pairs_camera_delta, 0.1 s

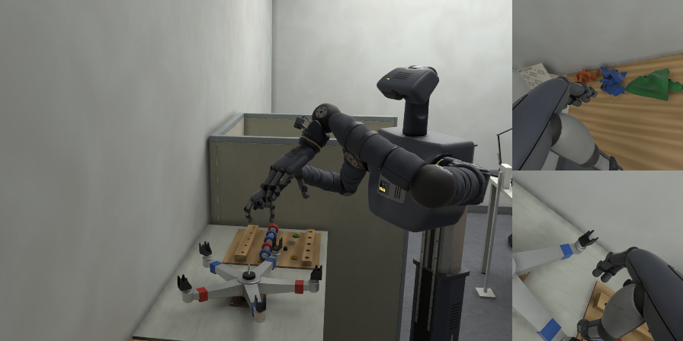R 17 182 1912, 0 97 26, -99 -4 15, 63, tips 15 8 124, 24 86 126, 6 86 126, -10 40 66, -22 39 60. L 73 67 1265, 0 97 26, 90 -11 42, 96, tips 15 12 123, 21 -106 124, 4 -106 125, -13 -107 122, -28 -104 102. Base. Camera 1672, 0 -97 -26

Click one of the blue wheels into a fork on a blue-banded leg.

R: position x=-18 y=-20 z=+59 rotation rx=+0.1 ry=+0.0 rz=+0.1 grip=+1 index index_x=+0 index_y=+0 index_z=+0 middle middle_x=+0 middle_y=+0 middle_z=+0 ring ring_x=+0 ring_y=+0 ring_z=-1 little little_x=+0 little_y=+0 little_z=+0 | L: position x=+0 y=+0 z=+0 | base forward=+0 left=+0 turn_left=+0.0
